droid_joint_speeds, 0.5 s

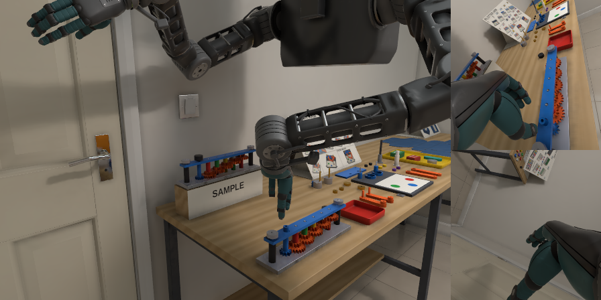R joints 63 11 -46 79 0 -80 -29, 745 -135 534, 53 -72 -44, 75 64 -15, 96, tips 15 -12 123, 21 106 124, 4 106 125, -13 107 122. L joints 42 37 -74 91 89 -80 -100, 362 118 129, 1 0 -100, 82 57 1, 38, tips 15 -20 124, 24 -73 126, 6 -74 125, -10 -40 66. Torso joints 634. Base. Camera 923 579 451, -62 -75 -23, -77 64 -2

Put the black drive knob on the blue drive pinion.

[0.00, 0.00, 0.00, 0.00, 0.00, 0.00, 0.00, 0.00, 0.000, 0.000, 0.000, 0.000, 0.000, 0.000, 0.000, 0.000, 0.000, 0.000, 0.000, 0.000, -0.38, 0.18, -0.13, 0.52, -0.39, 0.43, 0.51, 0.60, 0.000, 0.000, 0.000, 0.000, 0.000, 0.000, 0.000, 0.000, 0.000, 0.000, 0.000, 0.000, 0.000, 0.000, 0.000, 0.000]
